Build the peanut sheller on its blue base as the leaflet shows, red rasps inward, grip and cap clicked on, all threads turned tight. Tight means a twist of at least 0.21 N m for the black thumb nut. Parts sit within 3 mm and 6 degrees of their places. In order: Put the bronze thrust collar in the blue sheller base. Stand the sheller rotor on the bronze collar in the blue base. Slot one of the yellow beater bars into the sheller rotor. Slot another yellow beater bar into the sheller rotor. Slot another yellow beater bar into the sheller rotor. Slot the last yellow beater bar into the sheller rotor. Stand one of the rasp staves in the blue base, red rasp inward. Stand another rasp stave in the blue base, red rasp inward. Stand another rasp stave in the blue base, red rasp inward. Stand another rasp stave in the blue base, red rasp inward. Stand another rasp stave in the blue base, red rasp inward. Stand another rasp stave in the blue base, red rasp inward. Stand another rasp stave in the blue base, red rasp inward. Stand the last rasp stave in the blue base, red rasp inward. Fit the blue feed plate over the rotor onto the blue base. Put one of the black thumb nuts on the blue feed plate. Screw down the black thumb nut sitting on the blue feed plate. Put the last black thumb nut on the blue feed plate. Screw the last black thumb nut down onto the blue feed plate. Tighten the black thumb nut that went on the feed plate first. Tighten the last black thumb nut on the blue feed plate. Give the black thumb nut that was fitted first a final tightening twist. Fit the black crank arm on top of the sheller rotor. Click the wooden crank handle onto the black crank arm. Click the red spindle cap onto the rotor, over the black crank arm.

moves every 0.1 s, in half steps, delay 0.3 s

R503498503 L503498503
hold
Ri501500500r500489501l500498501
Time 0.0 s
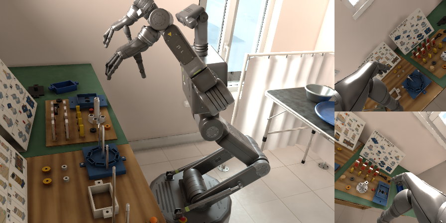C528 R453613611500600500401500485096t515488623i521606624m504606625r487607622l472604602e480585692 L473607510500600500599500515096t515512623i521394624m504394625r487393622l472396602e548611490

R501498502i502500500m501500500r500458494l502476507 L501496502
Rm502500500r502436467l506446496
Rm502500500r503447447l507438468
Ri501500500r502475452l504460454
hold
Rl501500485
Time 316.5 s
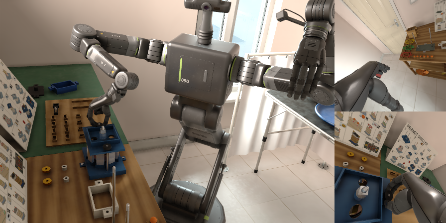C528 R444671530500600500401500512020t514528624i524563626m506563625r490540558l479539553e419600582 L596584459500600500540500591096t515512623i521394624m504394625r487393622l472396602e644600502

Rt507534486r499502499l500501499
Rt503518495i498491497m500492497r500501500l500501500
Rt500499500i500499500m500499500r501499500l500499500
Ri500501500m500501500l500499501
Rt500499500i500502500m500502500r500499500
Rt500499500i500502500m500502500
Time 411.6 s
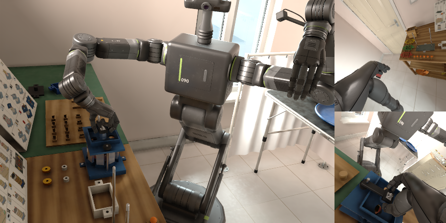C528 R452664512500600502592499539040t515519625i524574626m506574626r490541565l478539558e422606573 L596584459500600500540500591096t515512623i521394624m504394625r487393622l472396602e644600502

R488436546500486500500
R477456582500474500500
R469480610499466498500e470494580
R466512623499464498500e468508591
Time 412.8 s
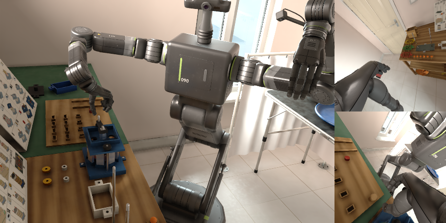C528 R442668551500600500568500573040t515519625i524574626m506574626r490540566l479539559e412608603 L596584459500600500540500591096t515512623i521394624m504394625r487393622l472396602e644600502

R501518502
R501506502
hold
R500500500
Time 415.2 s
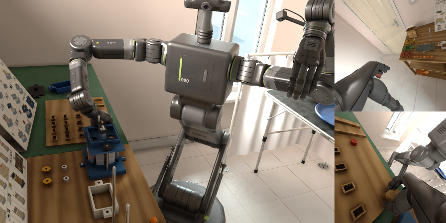C528 R441695554500600500566500575030t515524625i524569626m506569626r490540566l479539559e412617601 L596584459500600500540500591096t515512623i521394624m504394625r487393622l472396602e644600502

Rt500506500i500494500m500494500
Rt500503499i500498499m500499499
Rt501511496i499496498m500496497r500500498l500500499
Rt502519493i498492497m500493496r500500497l500500497
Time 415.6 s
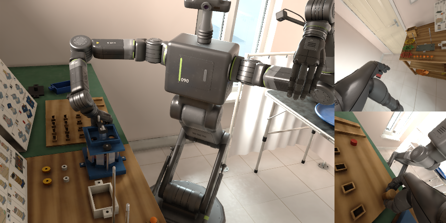C528 R441695554500600500566500575019t515529625i524563626m506563626r490540566l479539559e412617601 L595584459500600500540500591096t515512623i521394624m504394625r487393622l472396602e644600502

Rt503523491i498489496m500490495
Rt502521493m500490496r500500497
Ri498488496r500500497l501501497
hold
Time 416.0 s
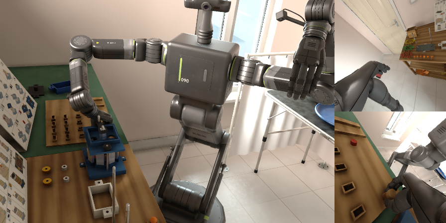C528 R441695554500600500566500575016t515532624i524562625m506562625r490540565l479539558e412617601 L596584459500600500540500591096t515512623i521394624m504394625r487393622l472396602e644600502

Rr500500497
Rr500500497l500500498
hold
R500484500t503520493r500501497l500500498
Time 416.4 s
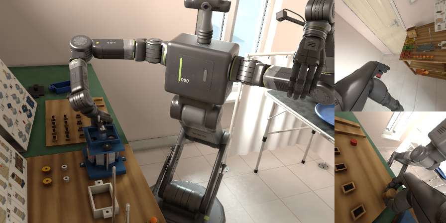C528 R441695554500600500566500575014t515533624i525562625m506562625r490540561l479540555e412617601 L596584459500600500540500591096t515512623i521394624m504394625r487393622l472396602e644600502

R500460500e499480509
R500428500497498499500e499470515
R500400500r500501499l500501499e499464517
R501384491498492501500
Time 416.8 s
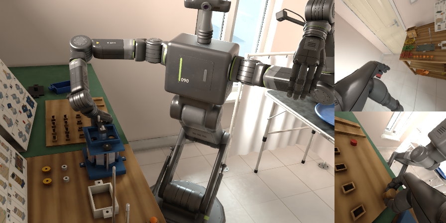C528 R441695554500600500566500575014t515533624i525562625m506562625r490540558l479540553e412617601 L595584459500600500540500591096t515512623i521394624m504394625r487393622l472396602e644600502

R503380478498482501500
R506386460496470501500r499501499l500501499
R507396441492458501500e517454437
R507412428490446501500e523448425
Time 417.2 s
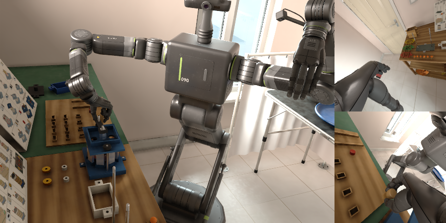C528 R441677553500600498564501577014t515533624i525562625m506562625r490542557l478541551e412610604 L595584459500600500540500591096t515512623i521394624m504394625r487393622l472396602e644599502

R507432422489442499500e530448420
R507460432491448499500e529460431
R505488452494462500500
R502508476496480499500
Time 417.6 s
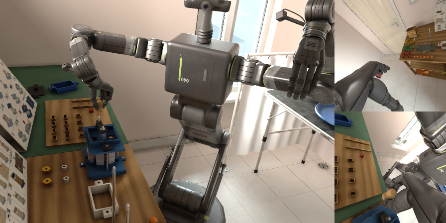C528 R442655542501600493540506591014t515533624i525562625m506562625r490543556l478542551e415601593 L595584459500600500540500592096t515512623i521394624m504394625r487393622l472396602e644600502

R499512492
R498508501498498501500
R499504503
hold
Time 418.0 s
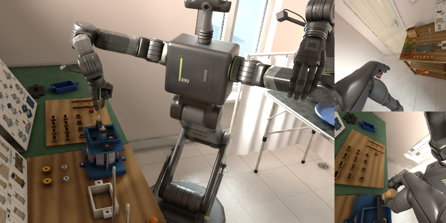C528 R444651531504599490514510599014t515533624i525562625m506562625r490543556l478542551e419596583 L596585459500600500540500591096t515512623i521394624m504394625r487393622l472396602e644600502

R501500502
R501500502
hold
hold
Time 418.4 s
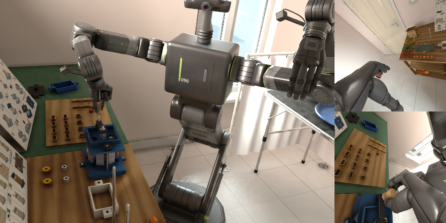C528 R443653531504599489513510599014t515533624i525562625m506562625r490543556l478542551e419597583 L596584459500600500540500591096t515512623i521394624m504394625r487393622l472396602e644600502

hold
R501504502502500499500
R501508502504498501500
R501508502504498501500
R501506502
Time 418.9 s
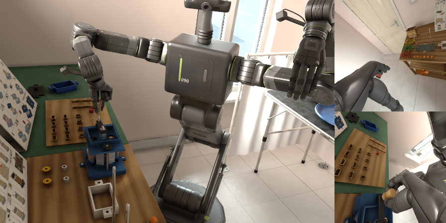C528 R443653531504599489513510599014t515533624i525562625m506562625r490543556l478542551e419597582 L596584459500600500540500591096t515512623i521394624m504394625r487393622l472396602e644600502

R501506504
R501504504
R501504504
R503504503
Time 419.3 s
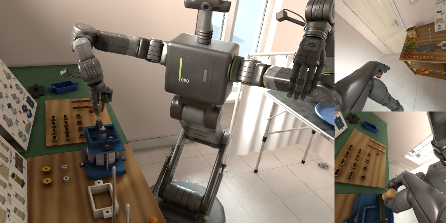C528 R444655531504600491512508599014t515533624i525562625m506562625r490543556l478542551e420598581 L596584459500600500540500591096t515512623i521394624m504394625r487393622l472396602e644600502

R501506502t504520493i497488496r500501500
R500508500
R498506501
hold
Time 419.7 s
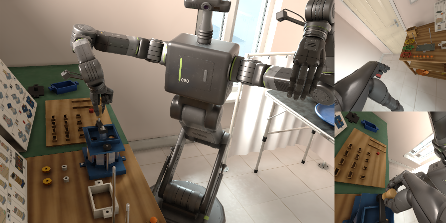C528 R444656531504600491512508599014t515533624i525562625m506562625r490543556l478542551e420598581 L596584459500600500540500591096t515512623i521394624m504394625r487393622l472396602e644600502

hold
hold
R501512502t503525490i497485494m500488494
R502526499t503526490i497484494
R502528499m499487494
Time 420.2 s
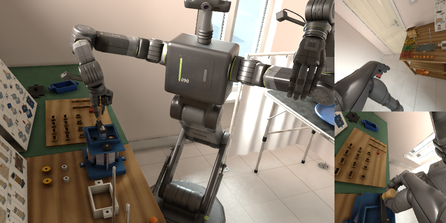C528 R444658531504600491512508599015t516532624i524562625m506561625r490543556l478542550e419599581 L596584459500600500540500591096t515512623i521394624m504394625r487393622l472396602e644600502

R502520499e503502495
R500518500
R501522497
R501524497t503527489m501489495
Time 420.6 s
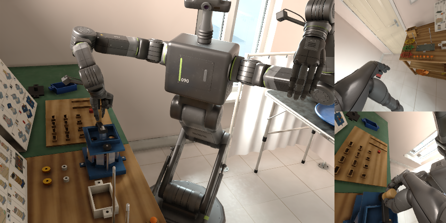C528 R444661530504600491512508599014t516532624i524561625m506561625r490543556l478542550e419601580 L596584459500600500540500591096t515512623i521394624m504394625r487393622l472396602e644600502

R499524498
Rt501527489i498486495
hold
R497518499
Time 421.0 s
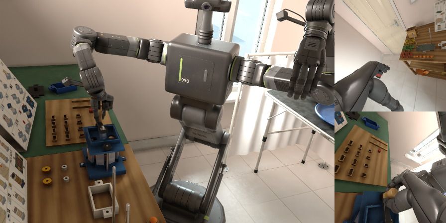C528 R444663530504600491512508599013t517532624i524561625m505560624r490543556l478542550e420601579 L596584459500600500540500591096t515512623i521394624m504394625r487393622l472396602e644600502

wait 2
R496504501
R496494501
R497490503
R497490503
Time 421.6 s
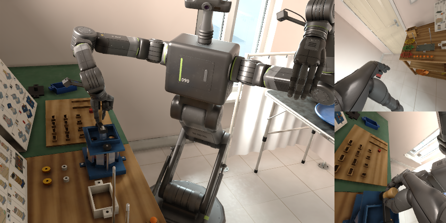C528 R445663530504600491512508599013t518532624i525561625m506560623r490543556l478542550e420601579 L596584459500600500540500591096t515512623i521394624m504394625r487393622l472396602e644600502

R499488504
R499490504
R499492504
hold
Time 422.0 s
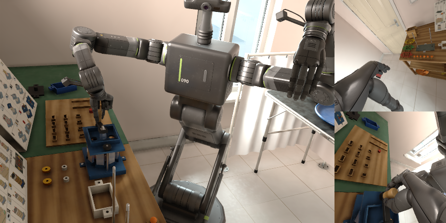C528 R444662530504600492512508599014t517532624i525561625m506560624r490543556l478542550e420601580 L595584458500600500540500591096t515512623i521394624m504394625r487393622l472396602e644600502

hold
R501504502505500503500t502527489m499488495
R502508499510500503500t502521493i497490497m499491496
R502506499510500503500t500507498i499497499m500497499
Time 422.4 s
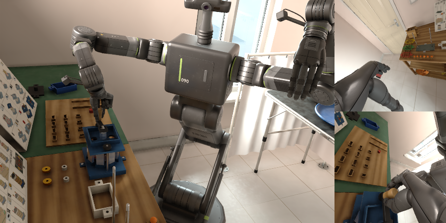C528 R444661530504600491512508599014t517532624i525561625m506560624r490543556l478542550e420600580 L596584459500600500540500591096t515512623i521394624m504394625r487393622l472396602e644600502

Rt500499500i500501500m501501500
Rt500498500m501502500
Rt500498500i500501500m501502500
Rt500498500i500502500m500503500
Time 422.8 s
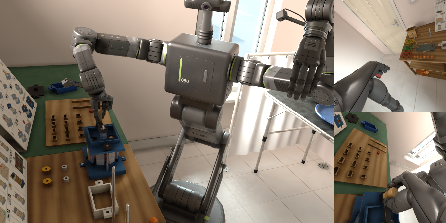C528 R444662530502600496512503599014t517532624i525562626m505560624r490543556l478542550e421601577 L596584459500600500540500591096t515512623i521394624m504394625r487393622l472396602e644600502

Rt499495500i500506500m500506500r500499501l500499501
Rt499491499i499509499m500511500r500500503l501497503
Rt499493500i499507500m500508501r500499504l500499504
Rt499496500i499504500r500497505l501499503
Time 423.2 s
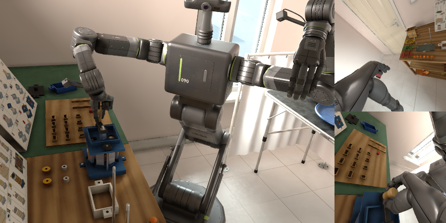C528 R444662530502600497512503599019t517529624i525564626m506563625r490543556l478542550e421601577 L596584459500600500540500591096t515512623i521394624m504394625r487393622l472396602e644600502

Rr500498506l501500506
Rr500500504
Rr500501503
Rr500500502l500500502
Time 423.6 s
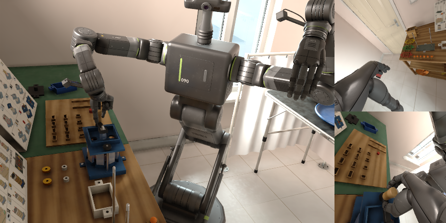C528 R444662530502600497512503599036t516522624i524572625m506573625r490542560l478540554e421601577 L596584459500600500540500591096t515512623i521394624m504394625r487393622l472396602e644600502

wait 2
R499494503
R499470503e503480503
R497446505e507456508
R487440511498506501500e503454520
